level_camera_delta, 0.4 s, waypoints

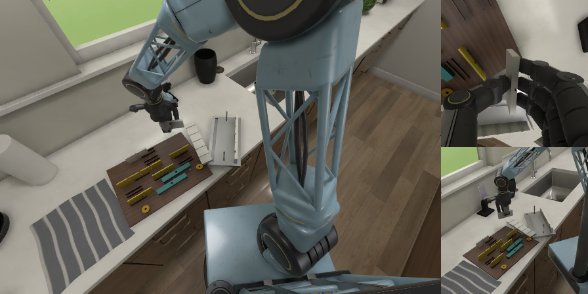R -218 589 524, 1 96 28, -12 -27 95, 4, tips 0 -17 175, 30 10 177, 0 10 177, -30 10 177. Camera 1677, 0 83 55, 100 0 0

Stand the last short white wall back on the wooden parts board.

R445514487494461502496t500527486i500488495m500487494r500488495
